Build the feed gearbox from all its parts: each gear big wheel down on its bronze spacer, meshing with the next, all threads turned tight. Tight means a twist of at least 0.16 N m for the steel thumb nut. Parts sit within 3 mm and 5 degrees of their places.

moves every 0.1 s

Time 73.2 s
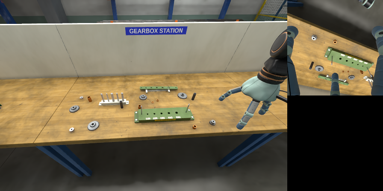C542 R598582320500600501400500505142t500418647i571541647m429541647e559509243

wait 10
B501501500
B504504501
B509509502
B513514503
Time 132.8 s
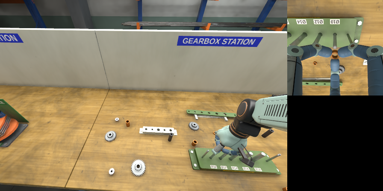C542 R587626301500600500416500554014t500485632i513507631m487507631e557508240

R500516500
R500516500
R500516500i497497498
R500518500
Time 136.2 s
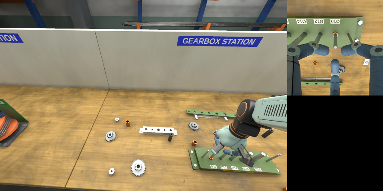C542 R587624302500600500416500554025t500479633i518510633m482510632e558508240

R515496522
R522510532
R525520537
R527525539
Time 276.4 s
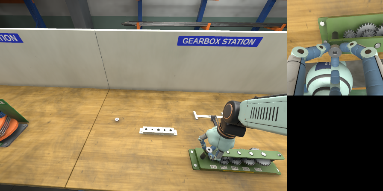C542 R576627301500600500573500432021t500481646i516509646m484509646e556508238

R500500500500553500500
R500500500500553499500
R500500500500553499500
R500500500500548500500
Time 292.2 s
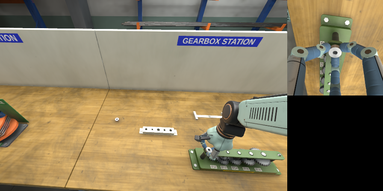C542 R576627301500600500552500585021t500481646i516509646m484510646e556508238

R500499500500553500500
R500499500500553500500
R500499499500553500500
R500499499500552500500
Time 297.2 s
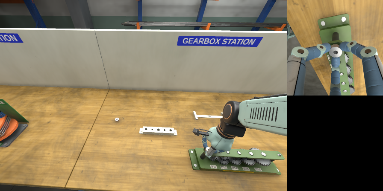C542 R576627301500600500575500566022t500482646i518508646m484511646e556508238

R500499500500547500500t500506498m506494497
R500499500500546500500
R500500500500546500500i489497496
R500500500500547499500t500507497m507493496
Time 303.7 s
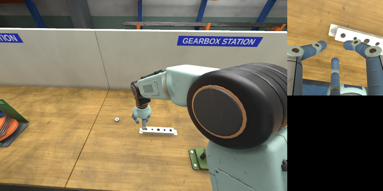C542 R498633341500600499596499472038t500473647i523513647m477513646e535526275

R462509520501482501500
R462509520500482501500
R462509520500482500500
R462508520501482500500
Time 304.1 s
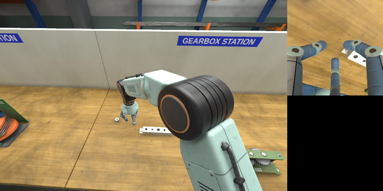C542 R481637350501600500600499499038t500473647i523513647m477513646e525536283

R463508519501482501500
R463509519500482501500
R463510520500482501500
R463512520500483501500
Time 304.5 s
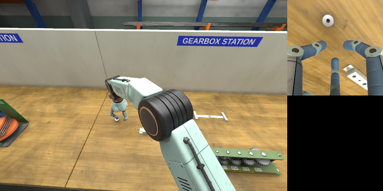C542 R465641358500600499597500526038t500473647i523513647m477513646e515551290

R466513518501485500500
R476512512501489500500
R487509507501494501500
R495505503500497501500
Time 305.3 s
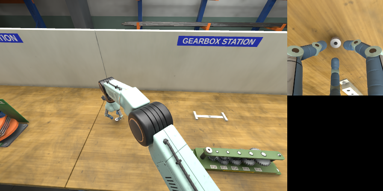C542 R456646362500600500592500540038t500473647i523513647m477513646e507566294

R500505501
R500510501
R500515501
R500516500
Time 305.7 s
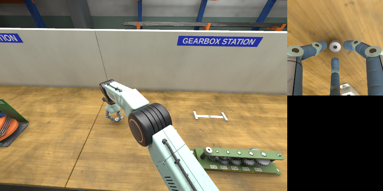C542 R456650363500600500592500540038t500473647i523513647m477513646e507568295

R500515500
R500511500
R500507500
hold
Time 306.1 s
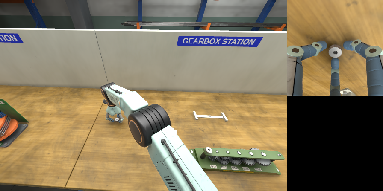C542 R456654363500600500592500540038t500473647i523513646m477513646e506570296

hold
Rt500505500i496498500m503498500
hold
Rt500505500i496498500m503498500
Rt500505500i496498500m503498500
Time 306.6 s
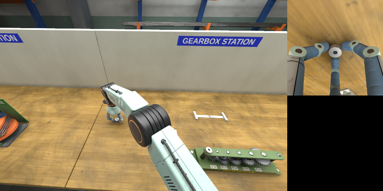C542 R456654363500600500592500540029t500478647i520512646m480512646e506570296

Rt500504500i496498500m503498500
Ri496498500m503498500
Ri498499499
Rt500506498i493496497m506497498
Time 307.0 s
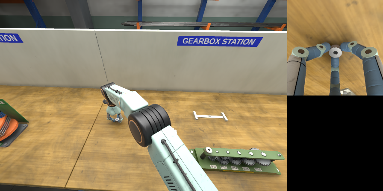C542 R456654363500600500592500540024t500481647i517510646m482510646e506570295

Rt500510495i489493494m511494494
Rt500511495i487492493m512493493
R500499500
R501493500t500507497i490494495m509495496
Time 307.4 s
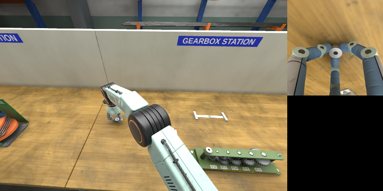C542 R456654363500600500592500540021t500483646i516510646m483509645e506570295

R504487499501498500500t500505498i492495497m507496497
R516482495500493500500
R528480491500488500500i492495496
R536482488500484500500t500507497i491495495m508496496
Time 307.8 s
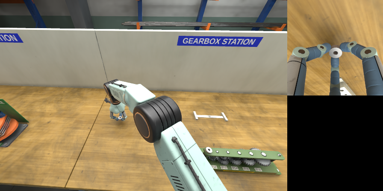C542 R464647360500600500586500551021t500482646i516510646m483509646e511559293

R540486486500482500500
R541490486499482500500t500508496i490494495m510495495
R541492486499482500500t500509496i489493495m511494495
R541493486500482500500i488493494m512494494
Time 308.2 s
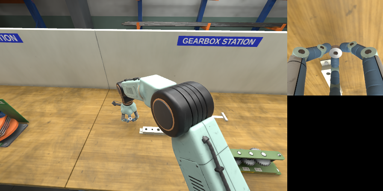C542 R482643354499600501569500573021t500483646i516510646m483509645e522543288

R541492486500482499500
R541493486499482499500
R541493487499482500500
R541493487499482500500
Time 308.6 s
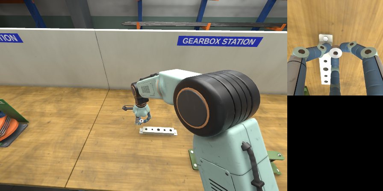C542 R500640348499600500546500589021t500483646i516510646m483509645e532533282

R541493486500482499500
R541493486500482499500
R541493486499482500500
R541493486499482500500
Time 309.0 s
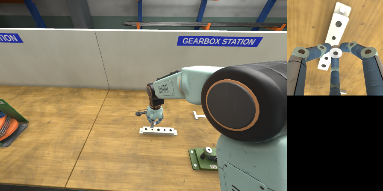C542 R518637342499600500521500598021t500483646i516510646m483509645e541525276

R541493487500482499500
R540493487500482499500
R540494486499482500500
R541493486499482500500
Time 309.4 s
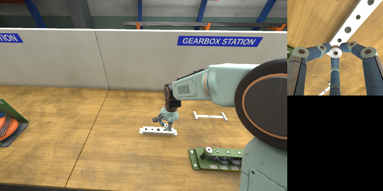C542 R536634336499600500494500600021t500483646i516510646m483509645e549520269

R541493486500482499500
R541493486500482499500
R541493486499482500500
R541493487499481500500
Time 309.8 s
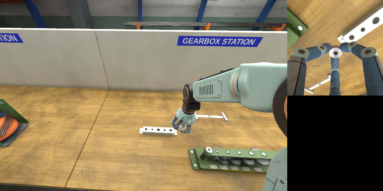C542 R554631330499600500467500594021t500483646i516510646m483509645e555516262

R541494487500481499500
R541494486500482499500
R541493485500482500500
R540493487500482500500
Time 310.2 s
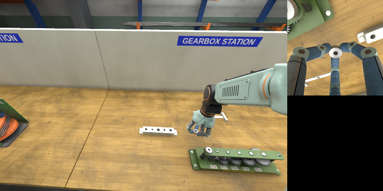C542 R572628325499600501443499582021t500483646i516510646m483509645e559513257

R541493486500481499500
R541493486499482499500
R542493486499482499500
R542494487500481499500
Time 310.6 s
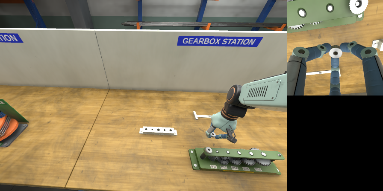C542 R590625319500600500423500563021t500483646i516510646m483509645e562512254

R540494487500482500500
R541493486500482500500
R541493486500482499500
R541494486500481499500
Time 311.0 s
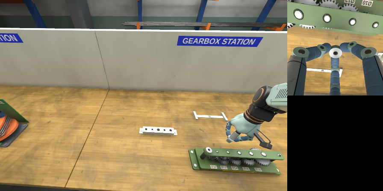C542 R608622313499600501408499540021t500483646i516510646m483509645e566512253

R540494486500481499500
R541493487500482499500
R540493487499482500500
R541494486499482500500
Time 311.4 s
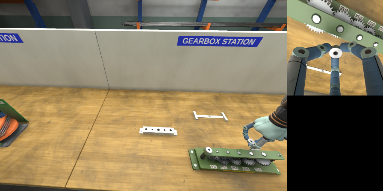C542 R626619307499600500401499513021t500483646i516510646m483509645e572514253

R541494486500482499500
R541494486500482499500
R540494486500482499500
R540496487500482500500
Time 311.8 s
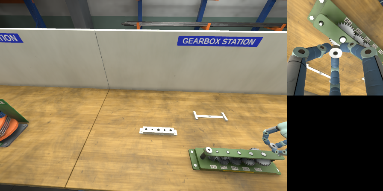C542 R644617301500600500401500486021t500483646i516510646m483509645e580516255

R537498488500483500500
R527502491500488499500
R516505494500493499500t500507497i490494495m510496496
R507503497t500506497i492494496m508497497
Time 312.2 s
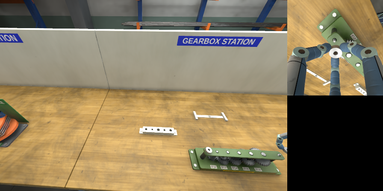C542 R654618297500600500404500471021t500483646i516510646m483510645e587519256

R502501500i492495496
hold
hold
R500506500500498500500
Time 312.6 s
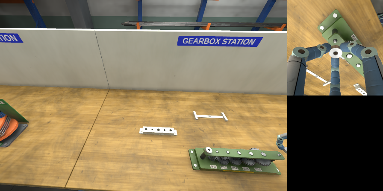C542 R655618297500600500404500470021t500483646i517510646m483510646e587519256

R501512500500496500500
R501514501500496500500
R500514501500497500500
R499512500500498500500
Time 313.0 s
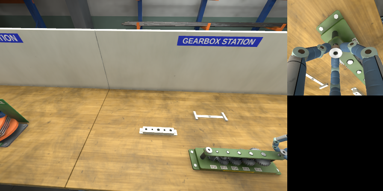C542 R655624297500600500406500465021t500483646i517510646m483510646e589521257

R500510500
R500506500
hold
R500500500
hold
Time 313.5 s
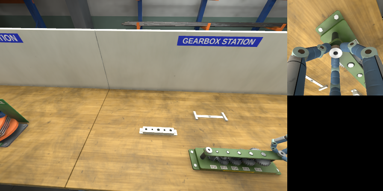C542 R655626297500600500406500465021t500483646i517510646m483510646e590521258

R500500500500503500500
R500500500500522500500
R500500499500542500500
R500500499500550500500i490495495m508495496
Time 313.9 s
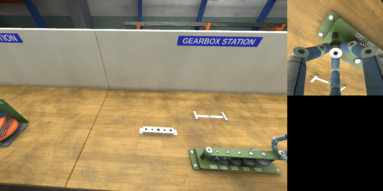C542 R655626297500600500400500506021t500483646i517509646m484510646e590521258

R500500499500552500500t500507497i489495495m509494495
R500500499499553500500t500508497i488494494m510493495
R500500500499553500500
R499500500500553500500m510494495
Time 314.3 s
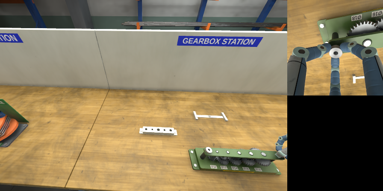C542 R655626297500600500434500575021t500483646i517509646m483510645e590521258

R499500500500552499500
R500500500499553500500
R500500500500553500500
R499500500500553500500
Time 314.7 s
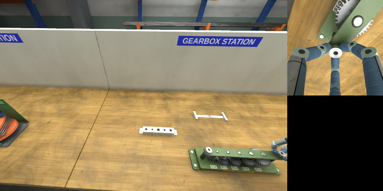C542 R655626297500600500506500600021t500483646i517509646m483510645e590521258

R499500500500554500500
R499500500500554500500
R499500500500553500500
R500500500500552500500
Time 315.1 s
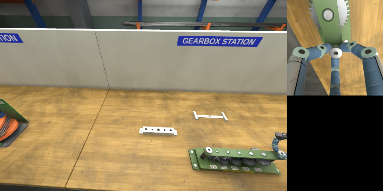C542 R654626297500600500569500572021t500483646i516510646m483510645e590521258

R500500500500553500500
R500500501499553500500
R500500501499553500500
R500500500500552500500
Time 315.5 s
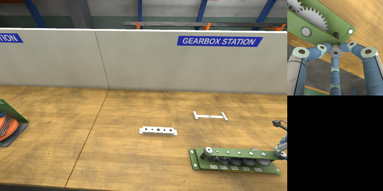C542 R654627297500600500600500502021t500483646i516509646m483510645e590521258

R500500500500553499500i488495495
R500500500500553499500
R500500500500554500500
R500500500500553500500
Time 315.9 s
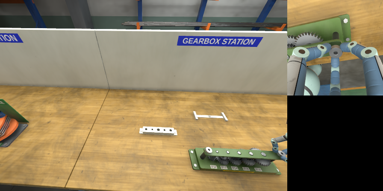C542 R654627297500600500564500423021t500483646i517510646m483510645e590521258

R500500500500553500500
R500500500500553500500
R501500500500554500500
R501500500499553500500
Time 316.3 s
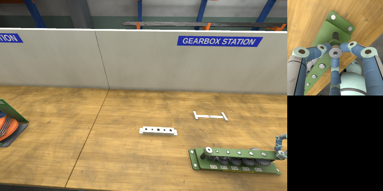C542 R655627298500600501499501400021t500483646i516510646m483510645e590521258

R500500500499552500500
R500500500500552500500
R500500500500550500500
R500500500500532500500
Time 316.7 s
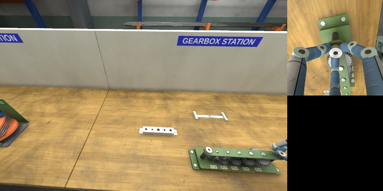C542 R655627298500600500426500433021t500483646i516510646m483510645e590521258

hold
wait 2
Rt500504498i494497497m505497498
Rt500499500i499500500m501500500
R500500500500497500500t500498500i502501500m498501500
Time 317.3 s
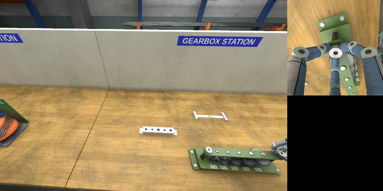C542 R655627298500600501424500435022t500482646i517510646m483510646e590521258

R500501500500492500500t500496500i503502500m496502500
R500501500500475500500t500496500i504502500m496502500
R500500500500458500500
R500500500500450500500t500496500m499501500
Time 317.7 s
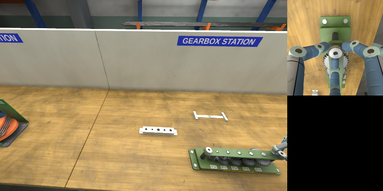C542 R655627297500600500452500412031t500478646i521512646m479512646e590521258

R500500500500448500500
R500500500500448500500i501500500m500501500
R500500500500448500500
R500500500500447500500
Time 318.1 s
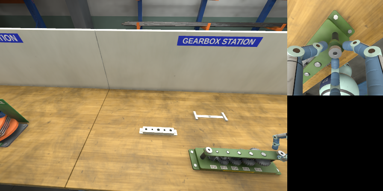C542 R655627298500600500527500404034t500475646i522513646m479513646e590521258

R500500500501447501500m499500500
R500500499501448501500
R500500499500448500500
R500499500500447500500
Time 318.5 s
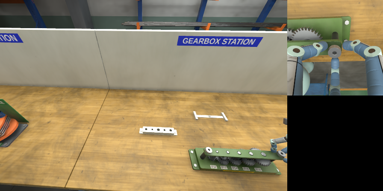C542 R655627297500600500587500451034t500475646i522513646m478513646e590521258

R500499501500447500500
R500500500500447500500
R500500500500447500500
R500500500500447501500
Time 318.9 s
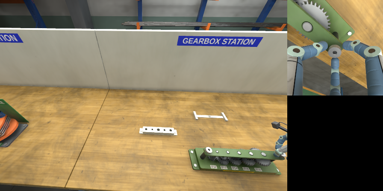C542 R655627297500600500596500527034t500475646i522512646m478513646e590521258

R500500500500448501500
R500500500500448500500
R500500500501447500500
R499500500501448500500
